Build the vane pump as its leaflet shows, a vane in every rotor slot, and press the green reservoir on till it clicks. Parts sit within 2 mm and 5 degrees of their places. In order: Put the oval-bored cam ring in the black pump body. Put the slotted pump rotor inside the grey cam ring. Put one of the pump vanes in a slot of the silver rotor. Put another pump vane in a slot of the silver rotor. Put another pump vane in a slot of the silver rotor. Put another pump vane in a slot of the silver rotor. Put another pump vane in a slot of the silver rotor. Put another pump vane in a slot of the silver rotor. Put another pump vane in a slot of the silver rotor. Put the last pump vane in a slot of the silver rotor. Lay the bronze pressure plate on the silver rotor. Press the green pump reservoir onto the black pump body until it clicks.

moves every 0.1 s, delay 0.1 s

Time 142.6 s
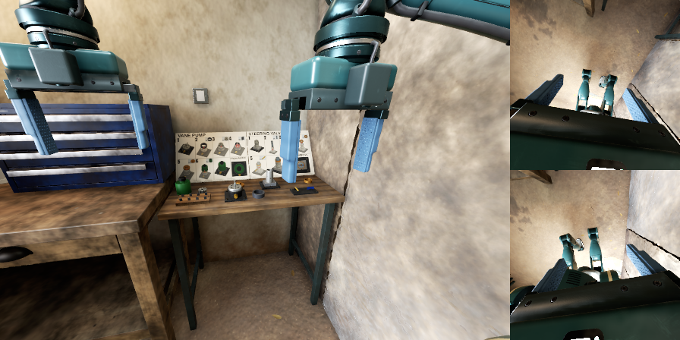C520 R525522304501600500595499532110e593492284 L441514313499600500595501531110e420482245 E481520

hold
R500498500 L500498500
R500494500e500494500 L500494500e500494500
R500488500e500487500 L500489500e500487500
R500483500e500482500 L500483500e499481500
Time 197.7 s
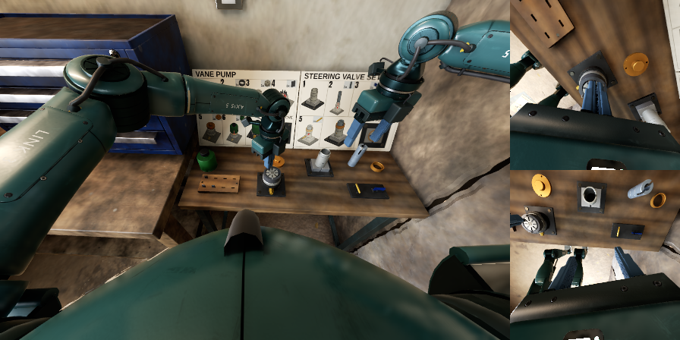C551 R569574333499600499597501526070e621518278 L512608343500600500574501567002e449530310 E497551

L500505500
L500506500
L500506500
L500506500
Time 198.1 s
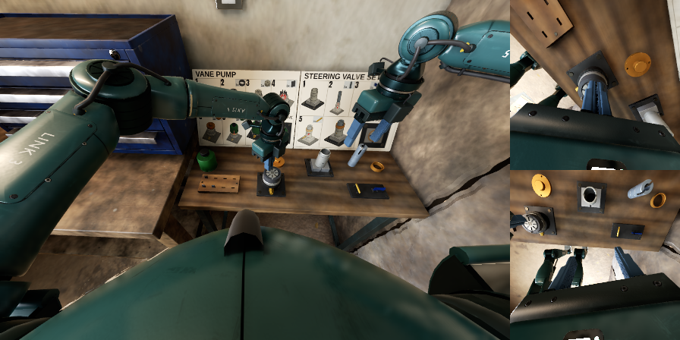C551 R569574333499600499597501526070e621518278 L513610342500600500574500567002e449532310 E497551

L500506500
hold
hold
hold
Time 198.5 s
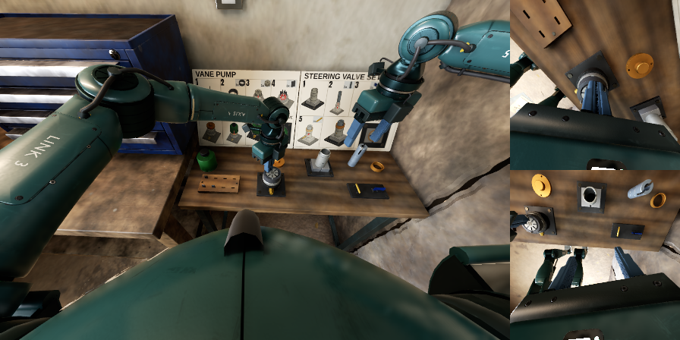C551 R569574333499600499597501526070e621518278 L513613342500600500574501567002e450533310 E497551

L500500500500501500510
L500500500500501500507
hold
hold
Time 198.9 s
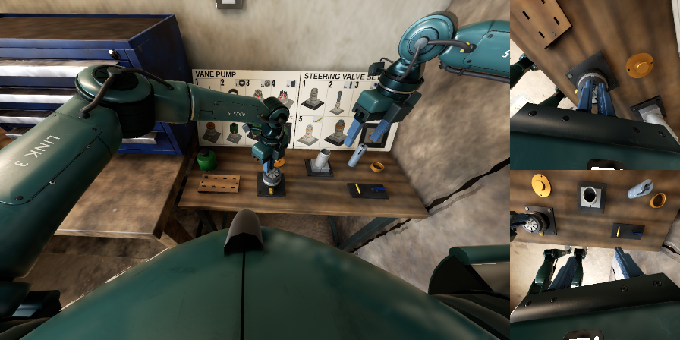C551 R569574333499600499597501526070e621518278 L513612342500600500575501567011e450533310 E497551

L499495500500499500500
L497486500500497500500
L488483498500494500506e488484500
L473488495500489500500
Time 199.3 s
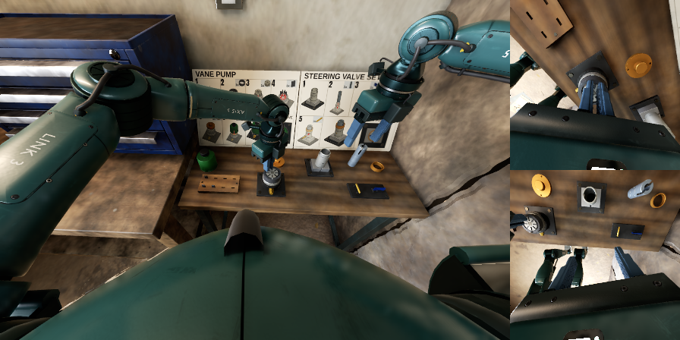C551 R569574333499600499597501526070e621518278 L512610342500600500573500568008e449531310 E497551

L457496493500482500500
L445505491499476500500
L439513489499473500500
L437518488499471500500
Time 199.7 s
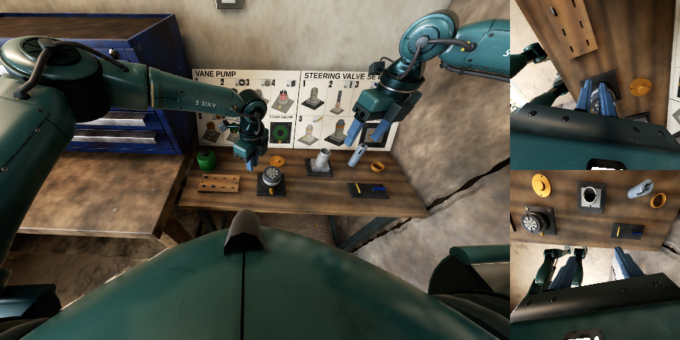C551 R569574333499600499597501526070e621518278 L495607340500600500554500584014e433525308 E497551

L441521489499472501500e457497487
L447523491500476501500
L459522493500482501500
L474519495499488500500
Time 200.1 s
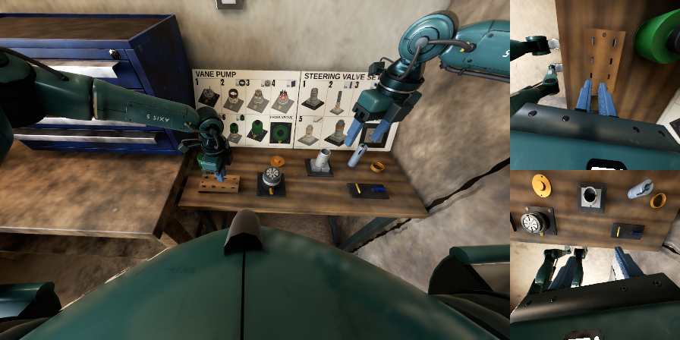C551 R569574333499600499597501526070e621518278 L470616336500600500517500599014e413524303 E497551

L488512498500494500500
hold
L500501500
hold
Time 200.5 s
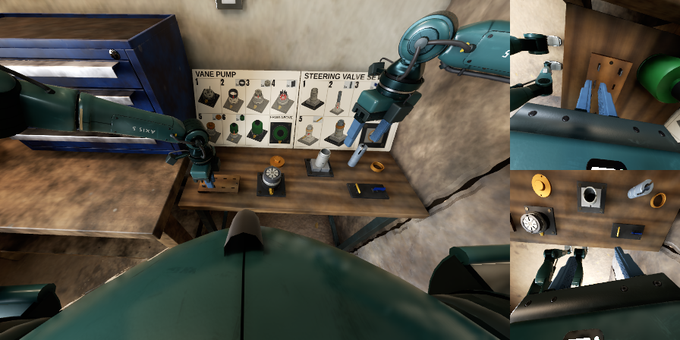C551 R569574333499600499597501526070e621518278 L463622334500600499505501600014e408527301 E497551

hold
L500505500
L500509500e498510500
L500507500e496511499
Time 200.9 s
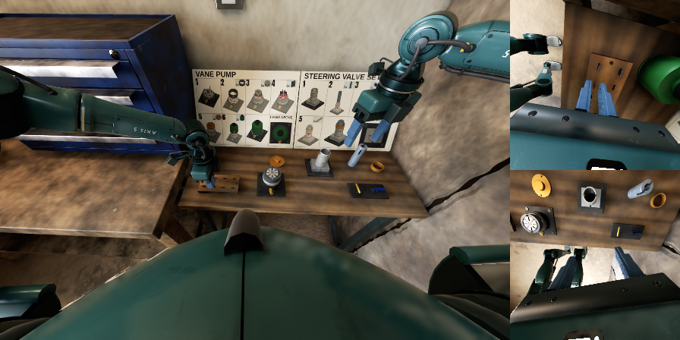C551 R569574333499600499597501526070e621518278 L463623334499600499505501600014e409527301 E497551

L499503500500500500486e497507499
Le497505499
hold
hold
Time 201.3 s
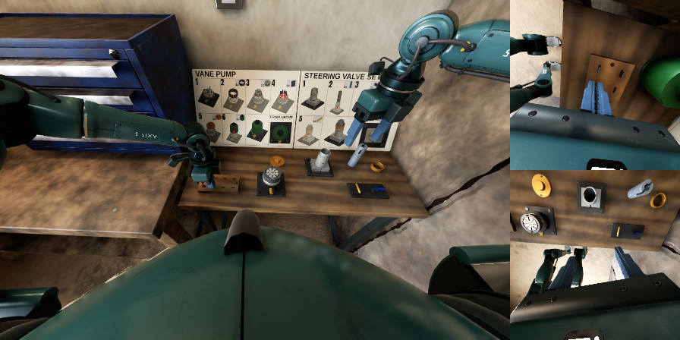C551 R569574333499600499597501526070e621518278 L463625334500600499505501600003e407531301 E497551

hold
hold
L501499500
L502491500500503500500
L505482500500507500500
